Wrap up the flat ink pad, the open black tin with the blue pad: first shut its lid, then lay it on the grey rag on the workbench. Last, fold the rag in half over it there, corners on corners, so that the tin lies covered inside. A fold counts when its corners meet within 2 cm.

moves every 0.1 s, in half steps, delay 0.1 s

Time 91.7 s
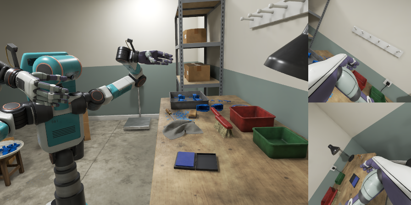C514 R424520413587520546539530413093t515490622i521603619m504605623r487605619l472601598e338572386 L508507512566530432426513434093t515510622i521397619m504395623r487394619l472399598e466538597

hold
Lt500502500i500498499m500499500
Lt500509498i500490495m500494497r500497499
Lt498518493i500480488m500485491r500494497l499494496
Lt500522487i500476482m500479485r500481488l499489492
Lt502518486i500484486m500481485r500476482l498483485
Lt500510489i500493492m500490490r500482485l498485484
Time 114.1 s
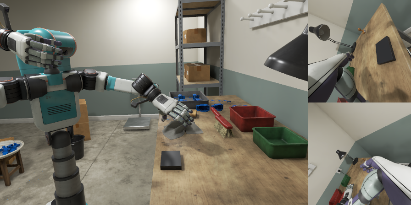C514 R424491413587520546539530413093t515490622i521603619m504605623r487605619l472601598e325537390 L516572450544588516443513581093t515537605i521369599m504368603r488368599l468376577e487552543

L521512527496466499500
L519510528495466497500e499504498
L519510530493466498500e499502498
L519510530494464500500e499504496
L519512530494464500500
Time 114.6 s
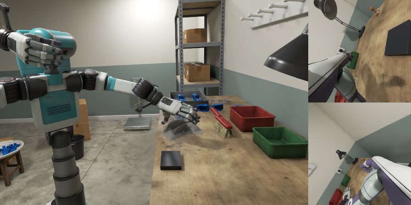C514 R424491413587520546539530413093t515490622i521603619m504605623r487605619l472601598e325537390 L522575458538589524420518557093t515537605i521369599m504368603r488368599l468376577e487554542

L519512528495466497500
L519512530495466497500
L521512529496466499500
L521512529494466500500
L519510530493464498500
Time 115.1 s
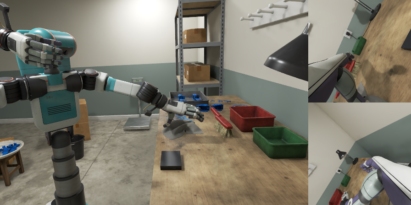C514 R424491413587520546539530413093t515490622i521603619m504605623r487605619l472601598e325537390 L527579466529591531406521527093t515537605i521369599m504368603r488368599l468376577e486556540

L519510530493464498500
L519510530496466499500
L519512528496468499500
L516510525496472499500
L509504516498482499500
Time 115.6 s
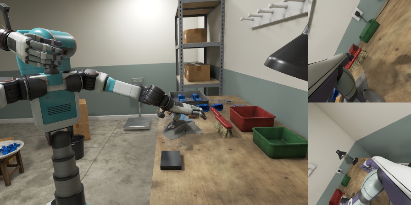C514 R424491413587520546539530413093t515490622i521603619m504605623r487605619l472601598e325537390 L532582474520592533403523494093t515537605i521369599m504368603r488368599l468376577e485558538

hold
L500498500500500500500
hold
hold
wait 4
L498514494500508500500
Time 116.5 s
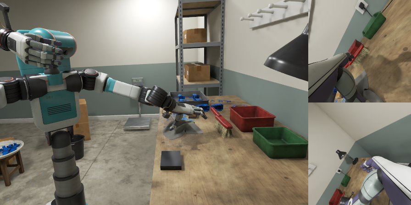C514 R424491413587520546539530413093t515490622i521603619m504605623r487605619l472601598e325537390 L533582476518592533403523489093t515537605i521369599m504368603r488368599l468376577e485559537

L499528488500516500500e500504515
L500532487500520500500
L500530487500520500500
L497528482500518500500
L493524475500516500500
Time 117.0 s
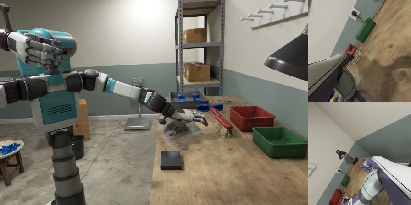C514 R424491413587520546539530413093t515490622i521603619m504605623r487605619l472601598e325537390 L533591472524592530403523506093t515537605i521369599m504368603r488368599l468376577e484561540

L486514458
L480506445
L478502440
L479500444
L483500455t503500499
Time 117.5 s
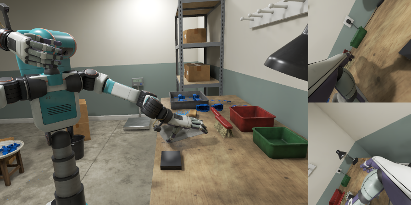C514 R424491413587520546539530413093t515490622i521603619m504605623r487605619l472601598e325537390 L528592458524592530403522510093t513537605i521369599m504368603r488368599l468376577e482563528

L486500467
L492500481t503500499
Lt503500499
hold
Lt503501499
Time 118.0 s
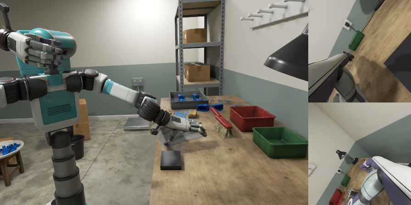C514 R424491413587520546539530413093t515490622i521603619m504605623r487605619l472601598e325537390 L526592453524592529403522510093t514537605i521369599m504368603r488368599l468376577e481563523

L501496502t503501499
L501474504500500500500
L501450510499502504500t503501499e511474509
L501456537501504516500t500501499e516472533
L503480566504504528500t499500500
L504496578506506536500t498500500
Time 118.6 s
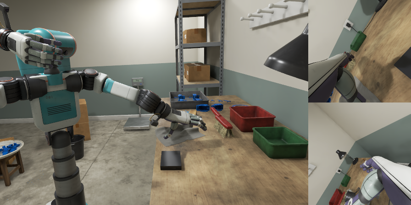C514 R424491413587520546539530413093t515490622i521603619m504605623r487605619l472601598e325537390 L526585459517594530402514512093t517537605i521369599m504368603r488368599l468376577e484558530

L506498577507506538500
L504496578504506536500
L504498576504506536500
L503506562505504530500
L502518543504502520500
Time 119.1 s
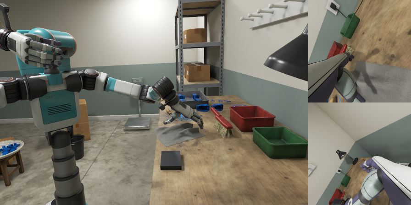C514 R424491414587520546539530413093t515490622i521603619m504605623r487605619l472601598e325537390 L526585480487593534404480517093t515537605i521369599m504368603r488368599l468376577e486556545

L500530523503502510500
L504534505
L511528480
L519516457
L529504442
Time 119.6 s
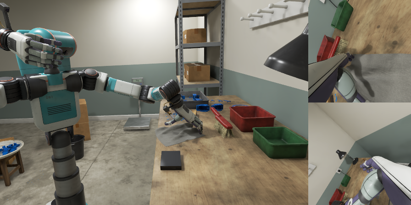C514 R424491414587520546539530413093t515490622i521603619m504605623r487605619l472601598e325537390 L528592481481591536405473518093t515537605i521369599m504368603r488368599l468376577e485558542

L533500434
L533500434
L531500437
L526498447
L520498461
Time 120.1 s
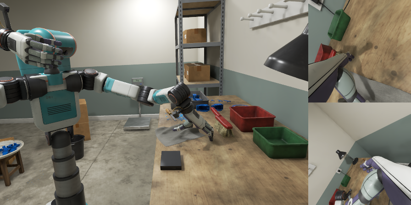C514 R424491413587520546539530413093t515490622i521603619m504605623r487605619l472601598e325537390 L537593464480591536405473518093t515537605i521369599m504368603r488368599l468376577e484555521

L511498480
hold
hold
hold
L492480515e509492522
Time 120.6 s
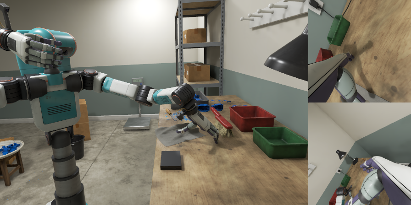C514 R424491413587520546539530413093t515490622i521603619m504605623r487605619l472601598e325537390 L539593460481592536405473518093t515537605i521369599m504368603r488368599l468376577e483554518

L482462532
L474462553
L465474566
L461486574
L461496574
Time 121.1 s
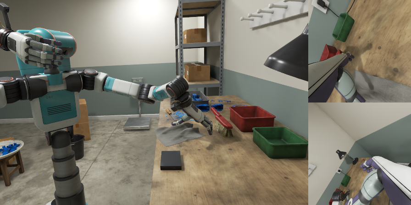C514 R424491413587520546539530413093t515490622i521603619m504605623r487605619l472601598e325537390 L532585472482592535405474518093t515537605i521369599m504368603r488368599l468376577e486555536

L467514560
L479528542
L490532522
L496528509
L502518493
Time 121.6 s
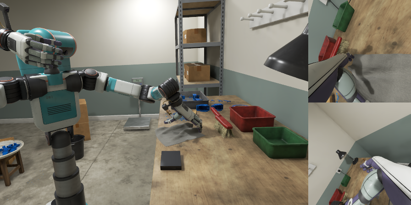C514 R424491413587520546539530413093t515490622i521603619m504605623r487605619l472601598e325537390 L526591484481592535405474518093t515537605i521369599m504368603r488368599l468376577e485558548

L509506481
L517500466
L523498456
L526498447
L529498442e501484431
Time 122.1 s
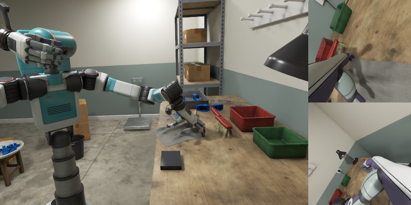C514 R424491413587520546539530413093t515490622i521603619m504605623r487605619l472601598e325537390 L530592476481591536405473518093t515537605i521369599m504368603r488368599l468376577e485558536

L529500442
L528498446
L523500456
L516498468
L508498483
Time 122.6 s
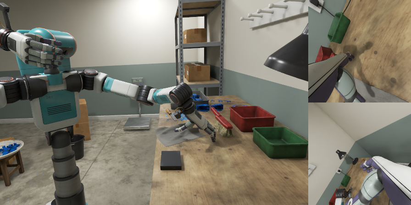C514 R424491413587520546539530413093t515490622i521603619m504605623r487605619l472601598e325537390 L538593461481591536405473518093t515537605i521369599m504368603r488368599l468376577e484553520

hold
hold
L492484517
L483472536498500501500
L475474555
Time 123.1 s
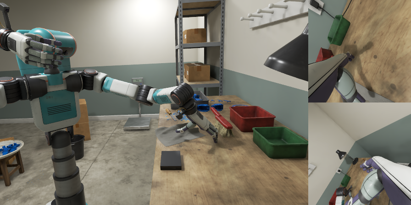C514 R424491413587520546539530413093t515490622i521603619m504605623r487605619l472601598e325537390 L537590462481592535405474518093t515537605i521369599m504368603r488368599l468376577e485554524

L469484565501498502500
L464492571
L462498569e503506582
L469510557
L479524542
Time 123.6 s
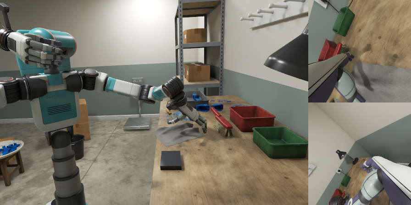C514 R424491413587520546539530413093t515490622i521603619m504605623r487605619l472601598e325537390 L528587480481592535405474518093t515537605i521369599m504368603r488368599l468376577e486556544

L488530522
L496526507
L502514493
L509504481
L517504466
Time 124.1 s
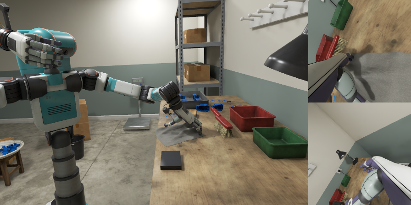C514 R424491414587520546539530413093t515490622i521603619m504605623r487605619l472601598e325537390 L527593483481592535405473517093t515537605i520369598m504368603r488368599l468376577e485558546

L524504453
L525502445i502501501
L528502440
L529502442
L527502444i503501501
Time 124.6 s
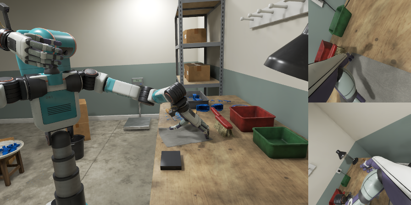C514 R424491413587520546539530413093t515490622i521603619m504605623r487605619l472601598e325537390 L534593469481592535405473517093t515537605i520369598m504368602r488368599l468376577e485557529

L522504454m501501501
L517504466
L509504481
hold
hold
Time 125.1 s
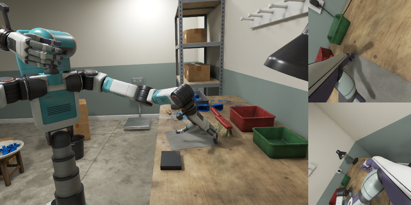C514 R424491413587520546539530413093t515490622i521603619m504605623r487605619l472601598e325537390 L538593460481592535405474517093t515537605i521370599m504368603r488368599l468376577e483554519

hold
L498478501501504502500m501500500
L497454503499508502500
L492456507498518499500
L484476509495528497500i499499500m499500500
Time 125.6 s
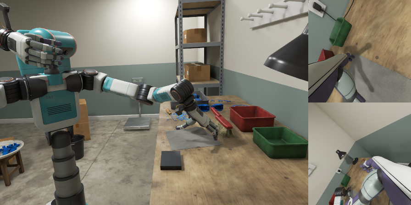C514 R424491413587520546539530413093t515490622i521603619m504605623r487605619l472601598e325537390 L538587460482592535406474522093t515537605i523370599m505368603r488368599l468376577e484553520

L480494510494534495500i498499500e509508554
L481500512494534495500e508508556
L481502512494534495500
L480502510494534495500
L480502510495534497500
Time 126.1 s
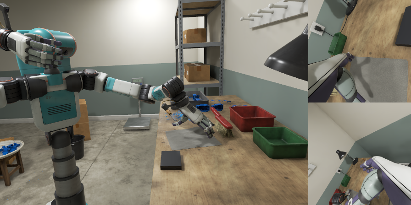C514 R424491413587520546539530413093t515490622i521603619m504605623r487605619l472601598e325537390 L533586463500594533418481554093t515537605i521369599m504368603r488368599l468376577e486555536

L481504512495532497500
L481504512494532495500
L482504511494534495500
L482504511494534495500
L481504512494534495500
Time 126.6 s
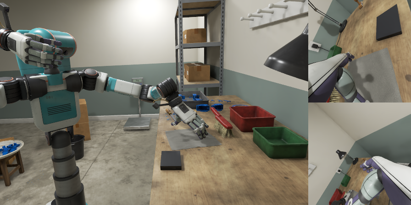C514 R424491413587520546539530413093t515490622i521603619m504605623r487605619l472601598e325537390 L528587466514595526439487578093t515537605i521369599m504368603r488368599l468376577e485557550

L481504512494534495500
L482504511494532495500
L482504511494532495500
L483504513495534497500
L483508513495534497500
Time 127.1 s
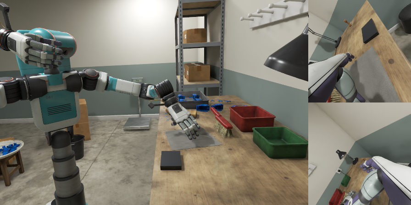C514 R424491413587520546539530413093t515490622i521603619m504605623r487605619l472601598e325537390 L524589469525596515467494594093t515537605i521369599m504368603r488368599l468376577e483555562

L482514511494532495500
L486528508497524497500
L492536507499514498500
L497538503500508500500
L498532501
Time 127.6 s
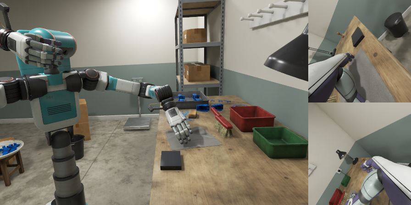C514 R424491413587520546539530413093t515490622i521603619m504605623r487605619l472601598e325537390 L521596470530595507486497599093t515537605i521369599m504368603r488368599l468376577e481556568

L486518496500504500500
L472506491500506500500
L456506486500510500500i501501500e501498502
L447506482500514500500
L442504481500516500500t504500500i502502501
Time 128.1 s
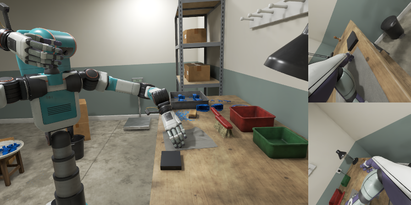C514 R424491413587520546539530413093t515490622i521603619m504605623r487605619l472601598e325537390 L513598467531595505494497600093t512537605i520369598m503368603r488368599l468376577e481556569

L444504481501516502500m501499500
L451504483499512502500t505500500
L463504488498510501500i502501501
L479504494i502501501
L491506498t505500500m500501500
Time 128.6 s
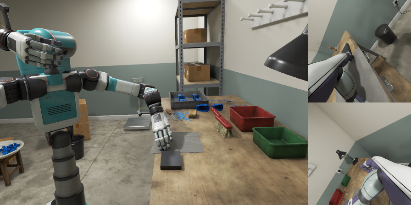C514 R424491413587520546539530413093t515490622i521603619m504605623r487605619l472601598e325537390 L502598463532595501504497600093t514537605i521369598m504367603r488368599l468376577e481557567

L496506499501500502500
Lt505500500
Lt505500500
Li502501502
L501506502
L504506501500496500500
L508506500500492500500
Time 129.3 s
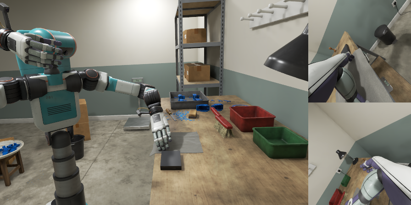C514 R424491413587520546539530413093t515490622i521603619m504605623r487605619l472601598e325537390 L502598463531595501505497600093t515537605i522369599m504368603r488368599l468376577e481558567

hold
L502506501500496500500i500503502
Li499503502
Lt502500500
hold
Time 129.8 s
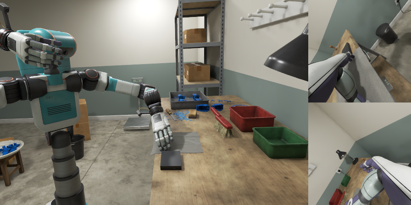C514 R424491413587520546539530413093t515490622i521603619m504605623r487605619l472601598e325537390 L503598463531595502501497600093t516538605i522369599m504368603r488368599l468376577e481558567

L501502502t500498501i499504503m500501502r500502502l501501502
L501478502t499495504i499506506m500505505r500505505l501504506
L501454498500496500500t499491505i500509508m500508507r500508508l502506508
L501446483500484500500t499491508i500510508m500510508r500510509l503508509
L502454470500470500500t500488508i500511508m500511508r500511509l502509509
L504470463499464498500t500488507i500511508m500511508r500511508l501510509
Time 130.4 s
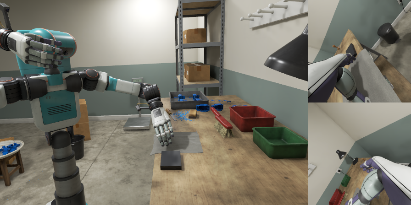C514 R424491414587520546539530413093t515490622i521603619m504605623r487605619l472601598e325537390 L503589461531595505493497600093t515528612i521380608m504378611r488377608l471384586e483557561

L503484462499464498500t500489506i500511508m500511508r500511507l501509508
L503490462499464498500i500511507m500511507r500511507l500508507
L503490462501464498500m500511505r500506504l500505504
L501492462501464498500t500498500i500506502m500505502r500506503l500505503
L501494462499464498500t500498500i500504501m500504501r500505501l500504503
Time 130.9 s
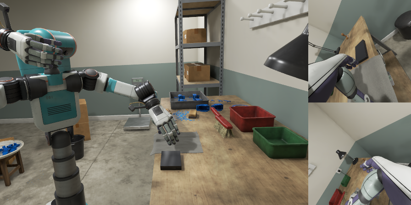C514 R424491413587520546539530413093t515490622i521603619m504605623r487605619l472601598e325537390 L504585451528595516459497591093t515515620i521395619m504395622r488392619l471396597e484561543

L504494463499464498500t500495502i500502501
L504492463501464498500t500498501
L503492462501464496500t500496501
L503492462501464496500t500495501m500502500
L504494463499464498500t500481503i500507502m500506501
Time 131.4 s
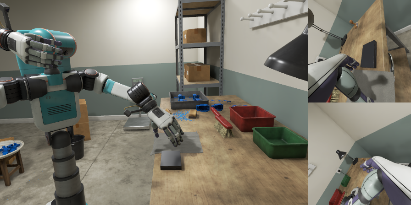C514 R424491413587520546539530413093t515490622i521603619m504605623r487605619l472601598e325537390 L505584441523594525430498572093t515510621i521398620m504397623r488397619l471400599e482562523

L504492463499464498500t500500501i501500500m499500500e485486434
L504492463501464498500t500504500i500499500
L504492463501464498500
L502494464499466498500t500503499m500498500
L504492463499466498500
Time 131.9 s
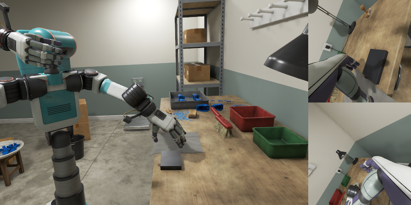C514 R424491413587520546539530413093t515490622i521603619m504605623r487605619l472601598e325537390 L506582431514594532410498544093t515507623i521399620m504398623r488397619l471400599e476558504

L504492463499464498500
L504492463499464498500
L504492465499466498500
L504494470501470498500
L501496483501484498500
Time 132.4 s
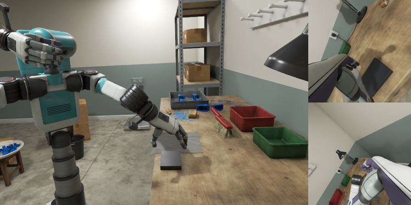C514 R424491413587520546539530413093t515490622i521603619m504605623r487605619l472601598e325537390 L507580421503594535401499511093t515508622i521399620m504397623r488397619l471400599e466550485

L499498496499496498500
hold
hold
L500520500494500502500
L500540500490500501500
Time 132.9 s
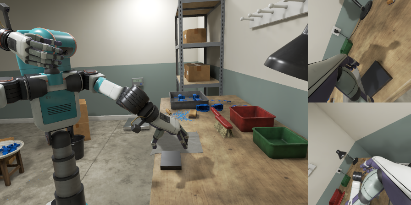C514 R424491413587520546539530413093t515490622i521603619m504605623r487605619l472601598e325537390 L507580419503594535400500507093t515508622i521399620m504397623r488397619l471400599e465551485

L501546502
L501540502
L498534501498500501500
L498528501
L501516502
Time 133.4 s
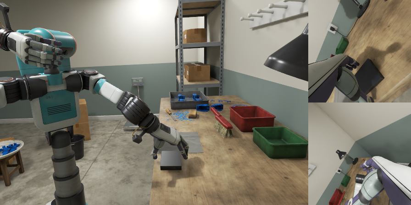C514 R424491413587520546539530413093t515490622i521603619m504605623r487605619l472601598e325537390 L507591419502595531400500507093t515508622i521399620m504397623r488397619l471400599e465557487

hold
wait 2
Lt500499500i500501501m500501500r500502500l501501501
Lt500495500i500505502m500505500r500505500l501504502
Lt500492500i500508502m500508500r500508500l501506503
Lt500490500i500509502m500510500r500510500l500508503
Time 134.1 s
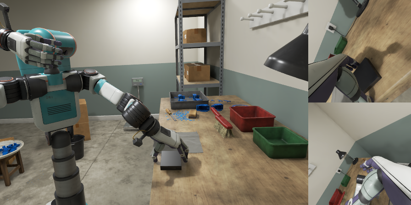C514 R424491413587520546539530413093t515490622i521603619m504605623r487605619l472601598e325537390 L507593419502595531400500507089t515505622i521402621m504400623r488400620l472402600e465558487

Lt500490500i500510502m500511500r500510500l500508503
Lt500489500i500509501m500511500r500510500l500507503
Lt500499500m500499500r500504500l500505502
Lt501490500i500510501m500498500r500504500
Lt501477499i500514501m500502500r500502500
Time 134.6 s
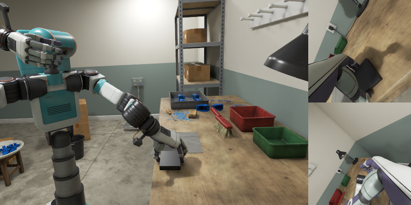C514 R424491413587520546539530413093t515490622i521603619m504605623r487605619l472601598e325537390 L507593419502595531400500507071t515497622i521413623m504410623r488413620l472413605e465558487

Lt502469496i499517500m500506499
Lm500506500r500504500
Lt503468494i499522498m500508499l500503501
Li500522499l500504501
hold
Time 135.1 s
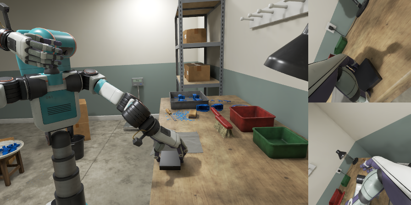C514 R424491413587520546539530413093t515490622i521603619m504605623r487605619l472601598e325537390 L507593419502595531400500507066t515494622i521413623m504412623r488413619l472415606e465557487

Lt502470495i500521499
L500496500t502474497i499519500m500506500
L501476502t502476497i499518500m500505500
L502452506t502478497i499516500m500504500r500503500
L513448530t501479498e528482525
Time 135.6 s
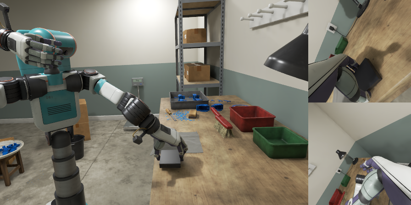C514 R424491413587520546539530413093t515490622i521603619m504605623r487605619l472601598e325537390 L508588420502595531400500507067t515494623i521413623m504412623r488415620l472418606e466556487

L526460555t501480498i500516500r500502500e541494548
L540476574500498500500t500480498e544506564
L545490583e542514573
L544498587e540516578
L544498587e535512575
